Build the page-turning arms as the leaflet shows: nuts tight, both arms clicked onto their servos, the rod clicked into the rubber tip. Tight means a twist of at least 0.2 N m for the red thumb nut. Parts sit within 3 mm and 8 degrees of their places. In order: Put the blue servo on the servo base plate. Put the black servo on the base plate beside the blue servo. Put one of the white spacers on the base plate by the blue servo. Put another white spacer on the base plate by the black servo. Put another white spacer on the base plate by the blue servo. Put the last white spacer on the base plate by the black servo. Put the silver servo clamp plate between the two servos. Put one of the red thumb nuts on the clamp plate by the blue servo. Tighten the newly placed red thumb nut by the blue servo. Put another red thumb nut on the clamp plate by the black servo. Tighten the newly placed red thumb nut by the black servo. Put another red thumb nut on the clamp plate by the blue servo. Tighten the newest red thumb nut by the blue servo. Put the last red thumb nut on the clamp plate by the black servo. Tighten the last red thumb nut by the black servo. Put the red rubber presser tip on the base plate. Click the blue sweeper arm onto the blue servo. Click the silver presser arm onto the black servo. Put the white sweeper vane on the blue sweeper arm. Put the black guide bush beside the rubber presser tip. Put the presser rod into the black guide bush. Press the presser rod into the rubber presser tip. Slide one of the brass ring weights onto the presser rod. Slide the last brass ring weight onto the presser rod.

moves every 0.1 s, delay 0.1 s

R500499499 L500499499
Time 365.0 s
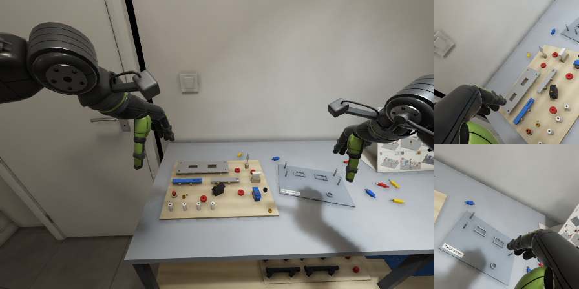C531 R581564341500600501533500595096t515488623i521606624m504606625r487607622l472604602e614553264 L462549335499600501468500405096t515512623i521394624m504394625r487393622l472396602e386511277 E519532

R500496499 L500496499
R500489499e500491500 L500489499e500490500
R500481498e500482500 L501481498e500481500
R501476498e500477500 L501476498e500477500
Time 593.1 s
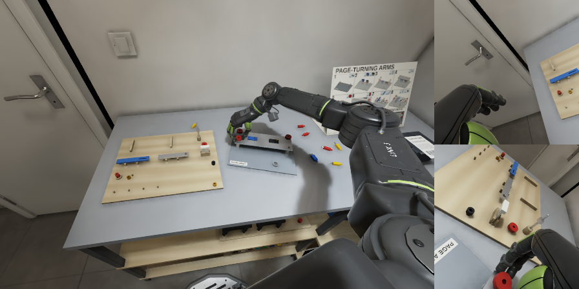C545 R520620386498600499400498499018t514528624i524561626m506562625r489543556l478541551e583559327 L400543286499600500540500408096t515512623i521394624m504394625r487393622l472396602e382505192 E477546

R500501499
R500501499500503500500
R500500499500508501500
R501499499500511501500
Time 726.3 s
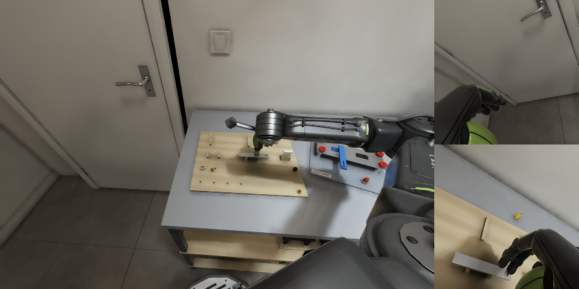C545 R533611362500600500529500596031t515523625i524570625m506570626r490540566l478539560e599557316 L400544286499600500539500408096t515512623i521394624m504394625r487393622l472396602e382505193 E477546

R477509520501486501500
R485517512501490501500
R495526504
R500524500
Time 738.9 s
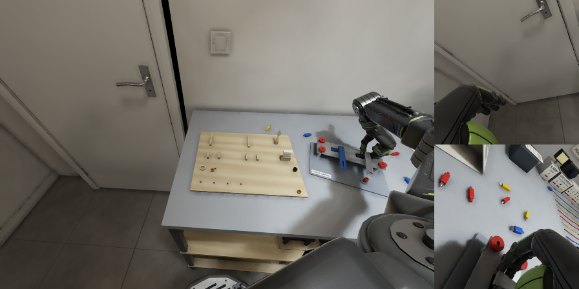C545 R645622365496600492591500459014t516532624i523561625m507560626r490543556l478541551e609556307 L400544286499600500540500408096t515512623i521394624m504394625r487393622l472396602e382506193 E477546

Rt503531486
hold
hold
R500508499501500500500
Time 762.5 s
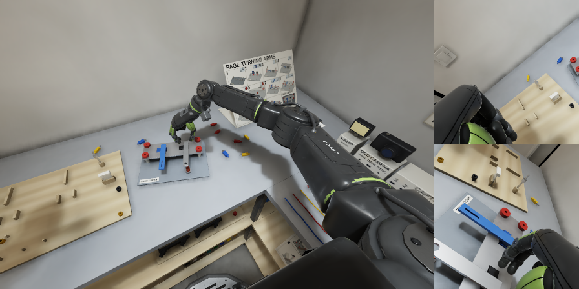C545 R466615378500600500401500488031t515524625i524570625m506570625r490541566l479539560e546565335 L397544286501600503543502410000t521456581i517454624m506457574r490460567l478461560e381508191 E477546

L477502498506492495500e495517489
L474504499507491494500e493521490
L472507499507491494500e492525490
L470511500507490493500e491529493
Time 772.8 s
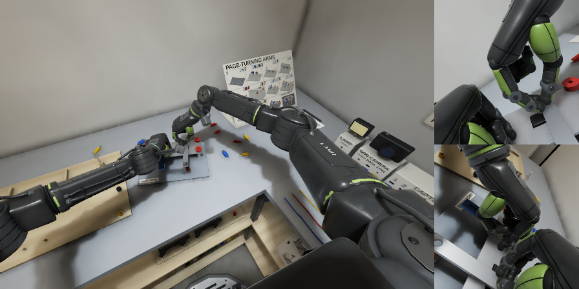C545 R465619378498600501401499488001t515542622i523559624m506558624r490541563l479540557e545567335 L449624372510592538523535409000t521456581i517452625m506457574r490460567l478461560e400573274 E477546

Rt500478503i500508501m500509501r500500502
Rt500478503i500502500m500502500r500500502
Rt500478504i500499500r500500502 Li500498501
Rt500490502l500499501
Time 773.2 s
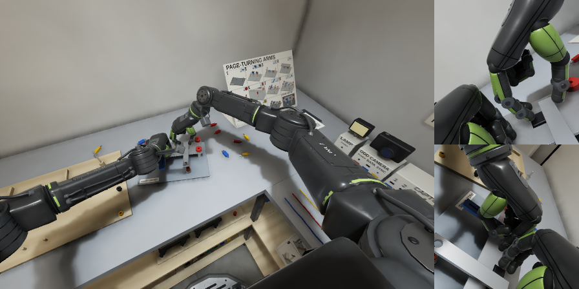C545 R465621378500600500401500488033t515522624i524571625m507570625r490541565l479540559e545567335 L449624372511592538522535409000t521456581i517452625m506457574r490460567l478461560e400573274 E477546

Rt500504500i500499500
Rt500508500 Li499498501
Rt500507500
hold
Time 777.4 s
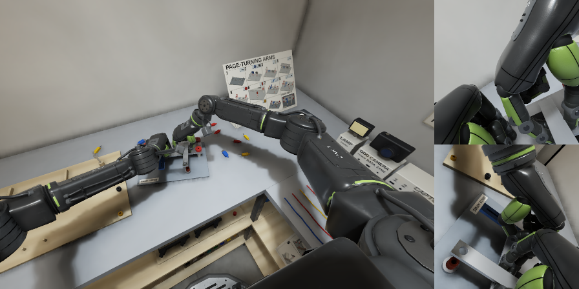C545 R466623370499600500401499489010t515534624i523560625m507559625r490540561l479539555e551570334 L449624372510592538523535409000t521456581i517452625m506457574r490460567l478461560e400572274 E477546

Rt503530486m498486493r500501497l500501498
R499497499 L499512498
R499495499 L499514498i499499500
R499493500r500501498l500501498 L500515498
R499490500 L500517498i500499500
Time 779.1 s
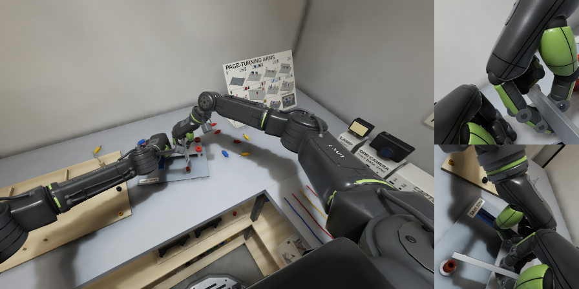C545 R466620371499600501401499489000t517548620i523554624m507550622r490543556l478542550e552569335 L449625372510592539522536409000t521456580i517453624m506457574r490460567l478461560e400573274 E477546

Rt502520490i497485494
Li499496501
Rm499491495 L499514498i499494502
R500499501i498484493m499490495 L499509498
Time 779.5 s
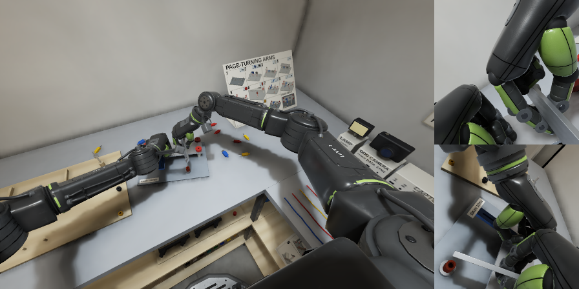C545 R466620371499600501401499489000t516549621i522555625m506550622r490543556l478542550e552569335 L449625372510592539522536409000t521456580i517453624m506457574r490460567l478461560e400573274 E477546

R500497501t503520489 L499504499
R500494500 L499498500i499496501
R503492497e506493501 L500489500
R508491492 L500478499
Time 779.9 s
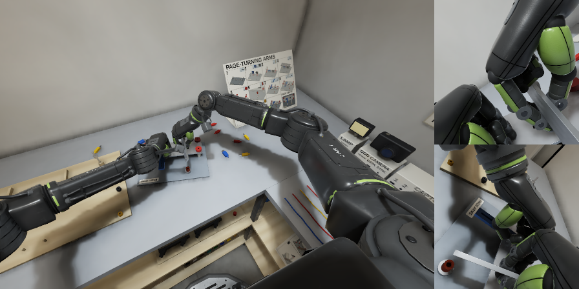C545 R466619370499600500401499489000t516549621i522554625m505549622r490543556l478542550e552568334 L449624371510592537523534409000t521456581i517450625m506457574r490460567l478461560e400572274 E477546

R514491487 L500474497500503501500i500502499e494482502
R520494485 L499479495498507502500i501504499e492479501
R523498486t503521489 L497485493496511503500i501504499e491478499
R524500486i498484493 L495489492495513504500i500502500
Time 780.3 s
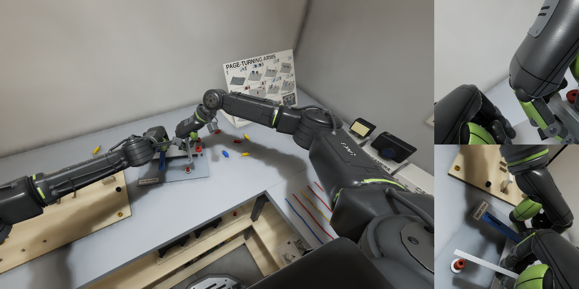C545 R472616366499600501401499489000t516549621i522554625m505548622r490543556l478542550e561566333 L449615370511593535518533407000t521455581i517450625m506457574r490460567l478461560e397565274 E477546

R523499486 L495490491495515505500
R524500485 L495493490495516505500
R524500485 L496493491495515505500
R524499485m500492496 L496494491495515505500
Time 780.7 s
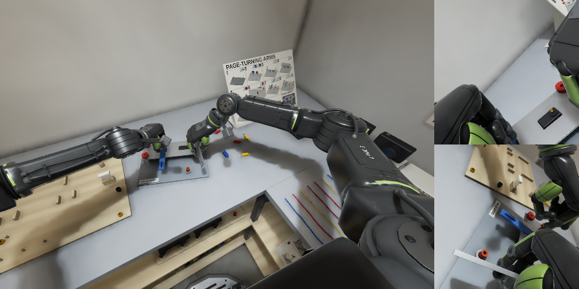C545 R483617360499600501401499489000t516550621i526552625m505548622r490543556l478542550e573566330 L447612367510596525495526404000t521456580i517453624m506457574r490460567l478461560e393555272 E477546

R524499486 L496493491495515505500
R524500486 L495493491495515505500
R522501487t503520489i494486494 L495494491495515505500
R519504488i494485493 L496494491495515505500
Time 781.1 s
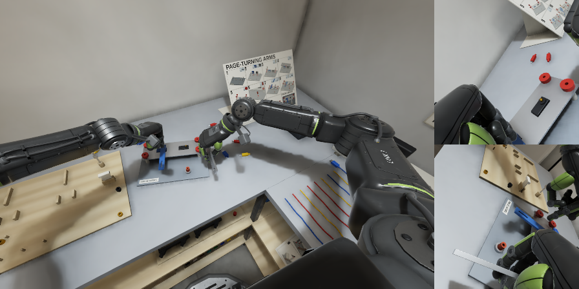C545 R493617354499600501401499489000t516550620i526552624m504547622r490543556l478542550e584565325 L445610363507599515471517406000t521456580i517453624m506457574r490460567l478461560e392546272 E477546

R515508490 L496494491495515505500
R511512492t503521488i493485493 L496494491494515505500
R506516494 L496495490494516505500e502503502
R503519496t504521488 L497494490495516505500e503502503
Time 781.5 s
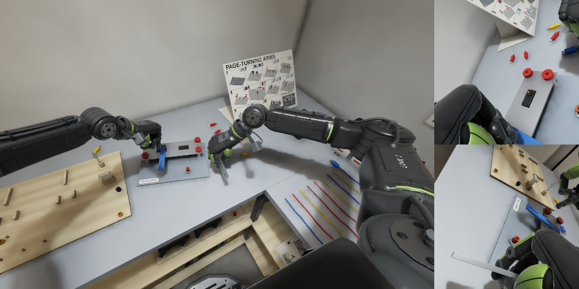C545 R500621350499600501401499489000t516550620i527549624m504547622r490543556l478542550e590565321 L443608359502600506450506414000t521456580i517453624m506457574r490460567l478461560e392544272 E477546

R501518497500500501500i493486493e500505499 L497495493496512503500e503502503
R501513497501500504500 L499497496498506501500e503502503
R501507498501501507500 Le501502501
R501506498501501508500 L500499498
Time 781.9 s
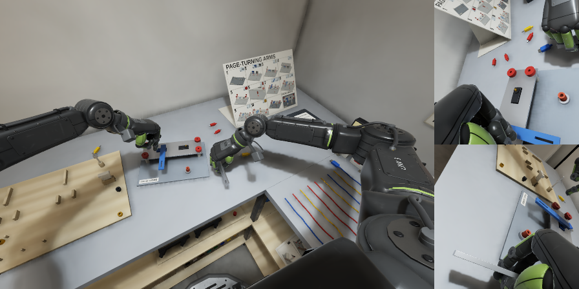C545 R502628349496600501401496489000t515550620i523551625m504547622r490543556l478542550e592567319 L442606356498600500436499423000t521456580i517453624m506457574r490460567l478461560e393544272 E477546

R501504499502500509500
R501505499502500510500
R501503499502501510500
R502504498502501510500
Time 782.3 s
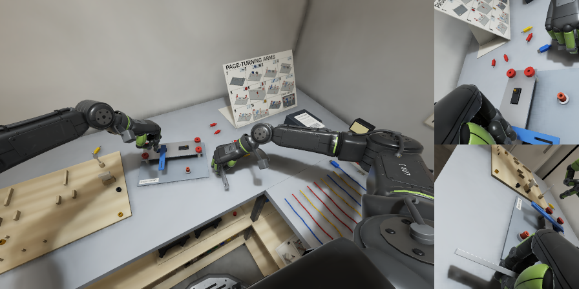C545 R501631349482598503402483490000t515550620i523552625m504547622r490543556l478542550e595570316 L442607356498600500436499423000t521456580i517453624m506457574r490460567l478461560e393545273 E477546

R501503498501500508500
hold
hold
R499498499t506521488
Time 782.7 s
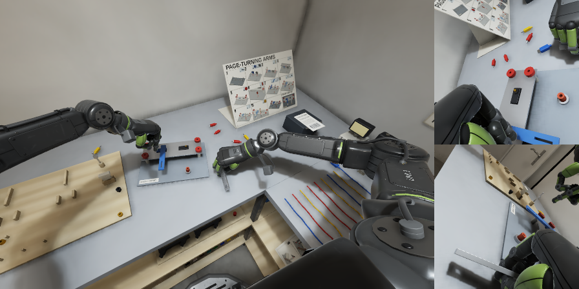C545 R502633349472596504404473490000t515550620i523552625m504547622r490543556l478542550e597572313 L442606356498600500436499423000t521456580i517453624m506457574r490460567l478461560e392545273 E477546

hold
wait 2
R499497498i497483492
R499497497
hold
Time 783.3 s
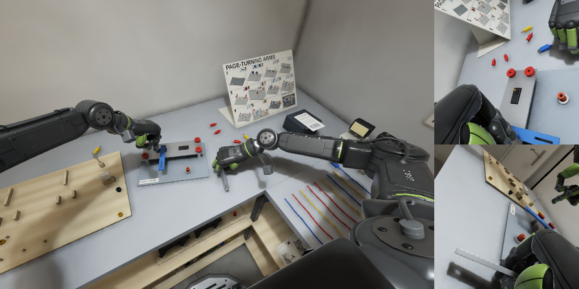C545 R501632349472596504404473490000t514551620i521552625m504547622r490543556l478542550e597572313 L442607356498600500436499423000t521456580i517453624m506457574r490460567l478461560e393545272 E477546

Rm501494497
Rt507521488i499482491
hold
R500500499502500500500i498480490m500495497
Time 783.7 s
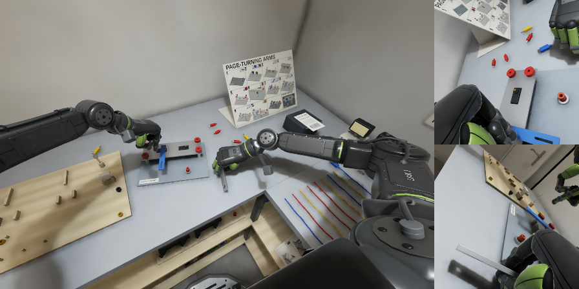C545 R501632349472596504404473490000t516550620i521554626m506547622r490543556l478542550e598572313 L442606356498600500436499423000t521456580i517453624m506457574r490460567l478461560e393545273 E477546

R500502498505500501500
R500504498507500501500
R500504498507500501500t504520489i494481490m499494497
R499502498505500501500
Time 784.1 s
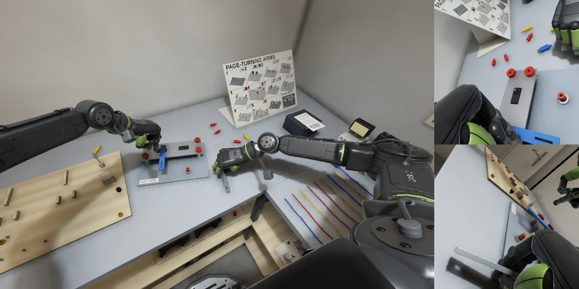C545 R502634349471595512405473488000t517551620i525552625m506548622r490543556l478542550e598572312 L442606356498600500436499423000t521456580i517453624m506457574r490460567l478461560e393545273 E477546

R499500498t504518489i494482491
Rt502509496i497492497m500497499
R500499499t501499500i501501500m501500500
R500498499t501497500i501503500m501503500
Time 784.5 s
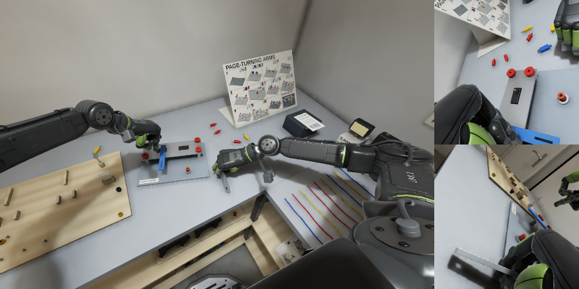C545 R501634349470594515405472487000t516551620i524552625m505548623r490543556l478542550e599573311 L442606357498600500436499423000t521456580i517453624m506457574r490460567l478461560e393545273 E477546

R499497499
R499496499t500498500m500502500
Rm500502501
R499497498t499484503i501510500m500513502r500498503l500498503
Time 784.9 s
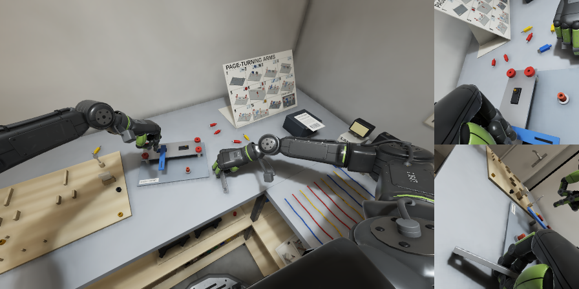C545 R502634349470594514405472487000t517550619i526555625m506549622r490543556l478542550e599572311 L442607356498600500436499423000t521456580i517453624m506457574r490460567l478461560e393545273 E477546

Rt498480504i499510500r500499503l500499503
R500498499t498480505m501514503r500498507l501498506
Rt499489503i498504501m501508502r500500504l501499503
Rt500493501r500499503l501498503
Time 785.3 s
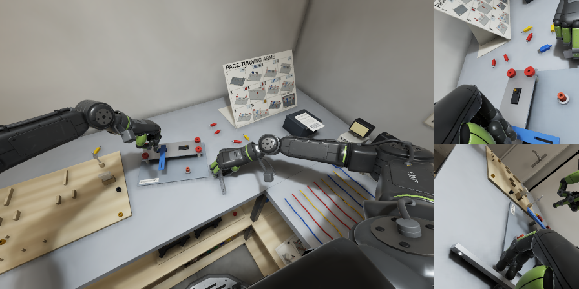C545 R501633349470594514405472487016t515532623i525565625m506563624r490541561l478540555e599572311 L442607356498600500436499423000t521456580i517453624m506457574r490460567l478461560e393545273 E477546

Rt500493501r500500502l501499503
Rt500493501
Rt500493501r500500502
Rt500490501i500503500m500503500r500500502l500500501
R500500499t500489501
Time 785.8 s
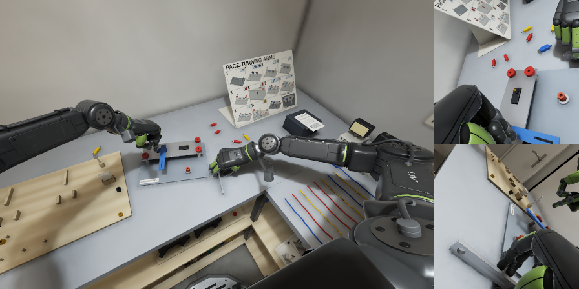C545 R501633349470594514405472487022t515529624i524566626m507566625r490541564l479539559e599572311 L442606357498600500436499423000t521456580i517453624m506457574r490460567l478461560e393545273 E477546

Rt500489501r500499501
Rt500490501
Rt500488501i500502500m500503500
R500500499t500488501
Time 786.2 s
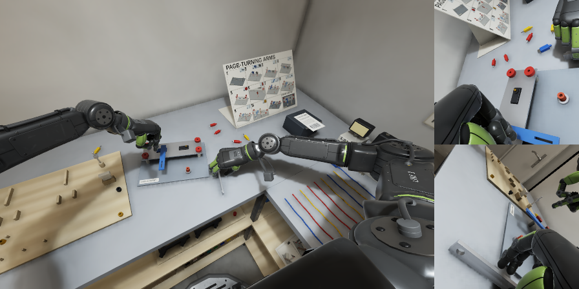C545 R501632349470594514405472487030t515524624i524569626m507570625r490540566l479539559e599572311 L442607357498600500436499423000t521456580i517453624m506457574r490460567l478461560e393545273 E477546

Rt500488501
Rt501489501i500502500
Rt501489501i500503500m500502500
hold
hold
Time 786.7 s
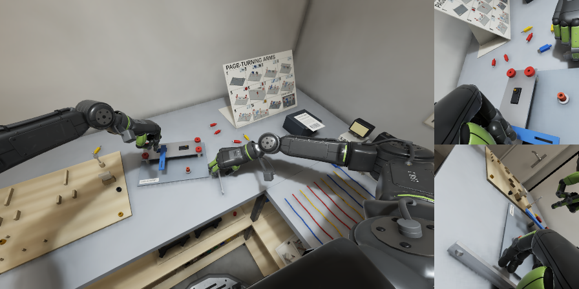C545 R501632349470594515405472487038t514519624i524572626m507572625r490540566l479539559e599572311 L442607357498600500436499423000t521456580i517453624m506457574r490460567l478461560e393545273 E477546

Rt501490500
hold
Rt501491500
hold
Rt502493501
hold
R501501498499499497500
R501500497496498491500t502494501
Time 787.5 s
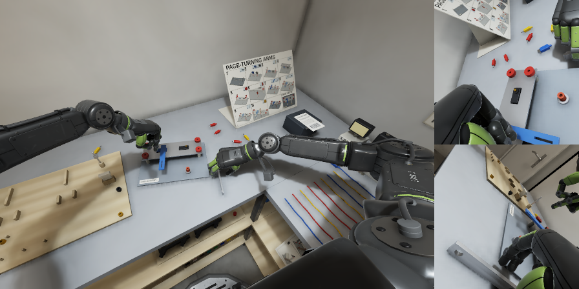C545 R501632349470594515405472487041t515517624i524574626m507574625r490540566l479539559e599572311 L442607357498600500436499423000t521456580i517453624m506457574r490460567l478461560e393545273 E477546

R501499497494497488500
R501498497494497487500t502497500
R500497497495498487500t500503500
R500496497495498487500t499507500
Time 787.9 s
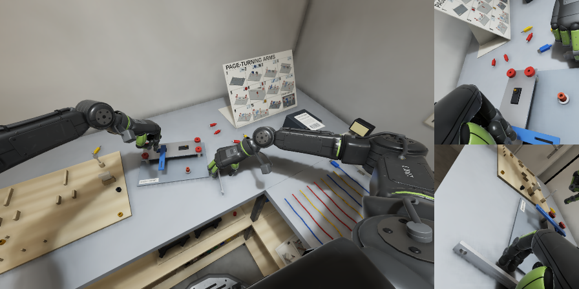C545 R502632348485599507402487485047t516512625i524574626m507574625r490540566l479539559e596570315 L442607356498600500436499423000t521456580i517453624m506457574r490460567l478461560e393545273 E477546

R502497498496498490500t499507500
R504498499t499505499
R506499499
R507499500500500500500
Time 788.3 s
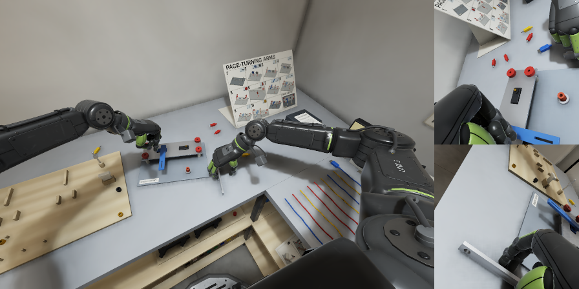C545 R504632347499600501402499483040t516519625i524574626m507574625r490540566l479539559e592569319 L442607356498600500436499423000t521456580i517453624m506457574r490460567l478461560e393545272 E477546

R506499500
R506499500
R505499500
R505499500
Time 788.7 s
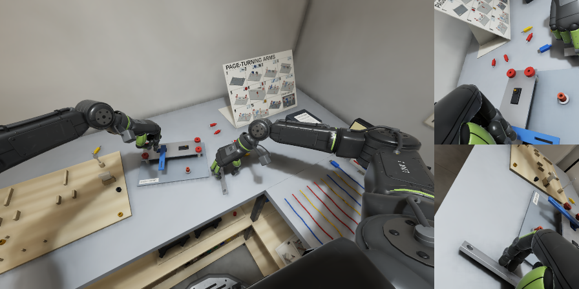C545 R507632348499600501402499483039t515520624i524574626m507574625r490540566l479539559e594568317 L442606356498600500436499423000t521456580i517453624m506457574r490460567l478461560e393545273 E477546

R504499499
R502499499
R498496501
R494492505
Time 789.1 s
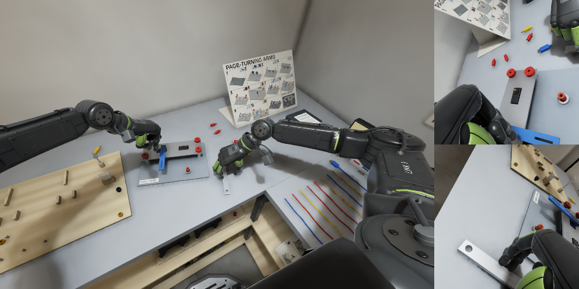C545 R509632348499600501402499483039t515520624i524574626m507574625r490540566l479539559e595568317 L442606356498600500436499423000t521456580i517453624m506457574r490460567l478461560e393545273 E477546

R494492505
hold
R499498499
hold
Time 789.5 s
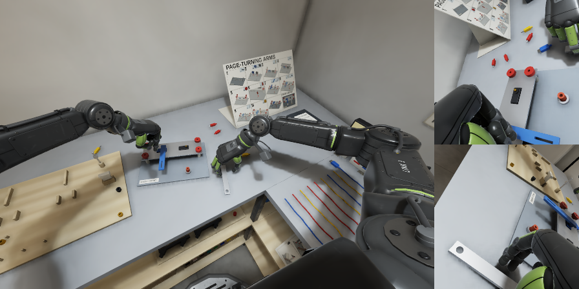C545 R507630350499600501402499483039t515520624i524574626m507574625r490540566l479539559e593568318 L442607356498600500436499423000t521456580i517453624m506457574r490460567l478461560e393545272 E477546

hold
Lt500500503i499495502m500500501
Lt499503519i499483504m500499513
Lt497521538i501464504m499487534
Lt495544540i505455501m499456547
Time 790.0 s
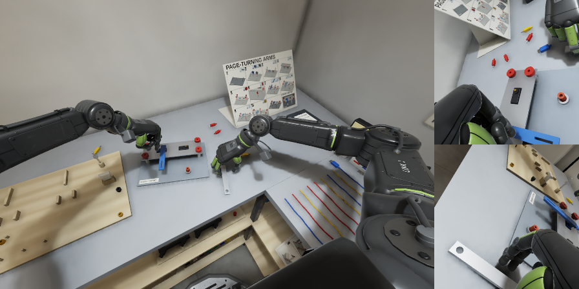C545 R507630350499600501402499483039t515520624i524574626m507574625r490540566l479539559e593568318 L442607356498600500436499423000t520456592i516443627m506457582r490460567l478461560e393545272 E477546

Lt495552524i505464498m500446536l501500500
Lt498534507i506475496m502453517
Lt499517498m501474502
Lt500506498m501488499
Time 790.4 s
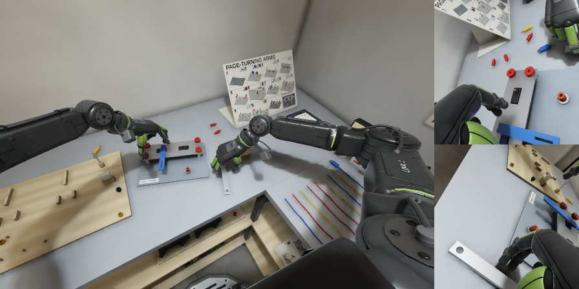C545 R507630350499600501402499483039t515520624i524574626m507574625r490540566l479539559e593568318 L442607356498600500436499423092t515507625i522399626m506401626r490460567l479461560e393545273 E477546

hold
Rt500503500i500498500m500498500 Lt500496500i500502500m500503499
R496499505502502500500t500505499i499496499m499497499 Lt500485501i500511500m500512500
R493499512504504500500t500501500i500496500m500497500e494498506 Lt500484501m500513500
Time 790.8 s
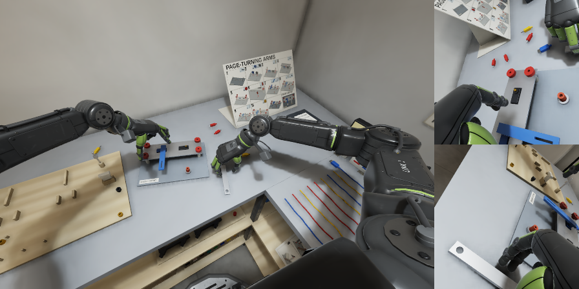C545 R507630350499600501401499483037t515521624i524573626m507573625r490540566l479539559e593568318 L442606356498600500436499423095t515508624i523399626m506396625r490460567l479461560e393545273 E477546

R493501514504504500500t500505499i500495499m500497499 Lt500487500i500507499m500513500
R494504511503503500500t500500501i500499500m500499500 Lt499488500i500508499m500512500
R496507506502502500500t500507499i499497499m500497499l500501500 Lt499486500i500512500m500512500
R499509501t500499501i500502501m500500501 Lt500485500i500512500m500512500
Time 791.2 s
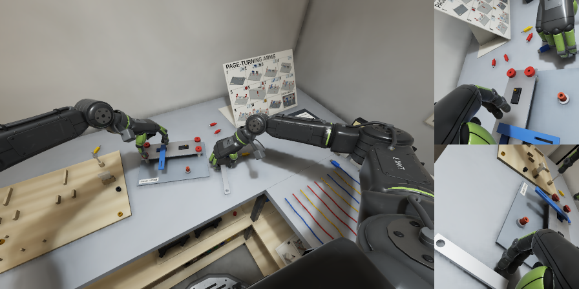C545 R504630356499600506401500488030t515524624i524568625m506570625r490540566l479539559e591567320 L442606356498600500436499423062t515490624i523412625m506413625r490460567l479461560e393544272 E477546

R500506499i500501500 Lt500489500i500512500m500512500
Lt500498500i500512500m500511500
Lt500498500i500505500m500505500
Lt500501500i500502500m500501500
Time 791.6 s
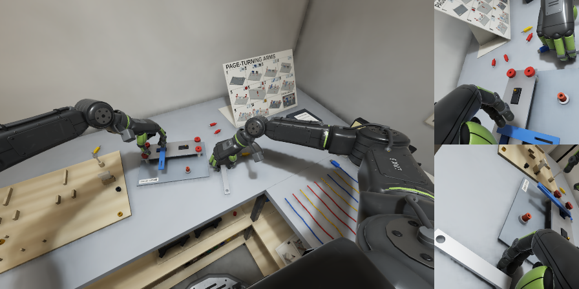C545 R504633356499600506401500489030t515524625i523569625m507570626r490540566l479539559e590568320 L442606356498600500436499423036t515479624i523428625m506428625r490460567l479461560e393544272 E477546

Lt501493498i500502499m500502499r500500499l500499499
Lt500499500i500503500m500502500l500499500
Lt501493498i500504499m500504499l500500499
Lt500501501i500501501m500501501l501500500
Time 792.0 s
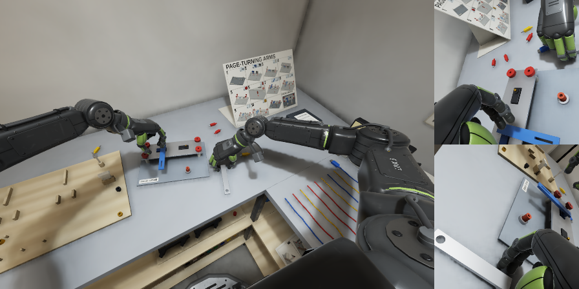C545 R504633356499600507401500489030t515524625i523569625m507570626r490540566l479539559e590568320 L442606356498600500436499423030t515475624i523430625m506430625r490460566l478461559e393544272 E477546

L499499498t500493499i500503499m500503499
Lt499503501i500499500m500499501
Li500499500
hold
hold
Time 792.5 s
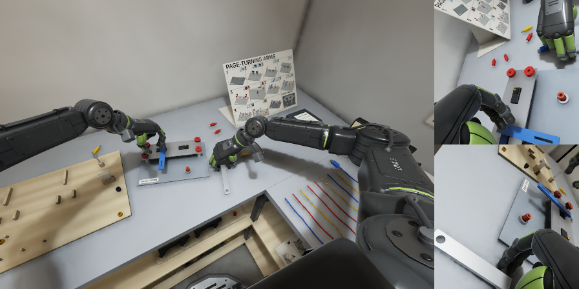C545 R504633356499600507401500489030t515524625i523569625m507570626r490540566l479539559e590568320 L442606356498600500436499423029t515475624i523431625m506431625r490460566l479461559e392544272 E477546

hold
R499500500
hold
hold
Rt500506500i500496501m500494500
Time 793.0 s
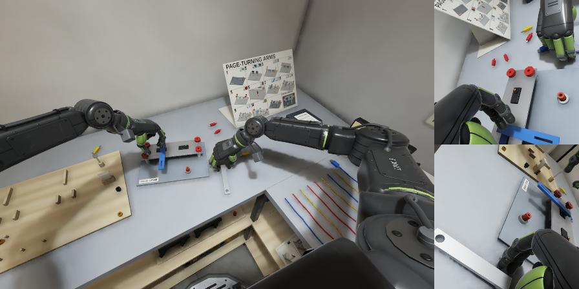C545 R504633357499600507401500489031t515524625i523569625m507570626r490540566l479539559e590568320 L442606356498600500436499423030t515476624i523430625m506430625r490460566l479461559e392544272 E477546

hold
Rt500506500i500495500m500494500
Rt500505500i500493500m500494500
Rt500505500i500493500m500494500
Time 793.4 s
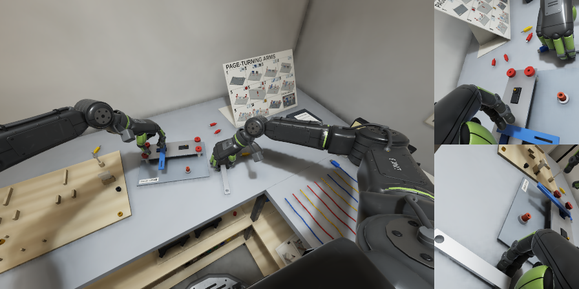C545 R504633357499600507401500489020t515529625i523565626m507564626r490540566l479539559e590568320 L442606356498600500436499423030t515476624i523430625m506430625r490460566l479461559e393544272 E477546

Rt500501500i500494500m500499500
Rt500503499i500497499m500497499
Rt500511497i499495498m499495498r500500499
Rt501518494i499492497m499491496r500500497l500500497
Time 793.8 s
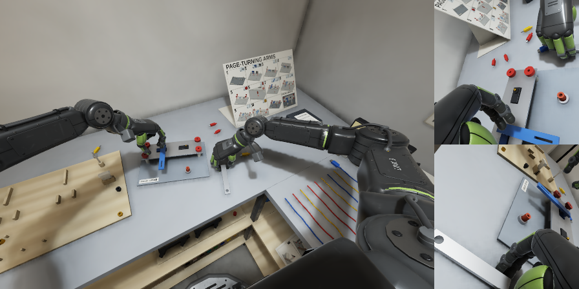C545 R504633357499600507401500489017t515529625i524561626m507562626r490540566l479539559e590568320 L442606356498600500436499423030t515476624i523430625m506430625r490460566l479461559e393544272 E477546

Rt502522492i498490496m499490495l501500497
Rt502521493r500500497
Rr500500497l501501498
Ri499490497m500490496l500500498
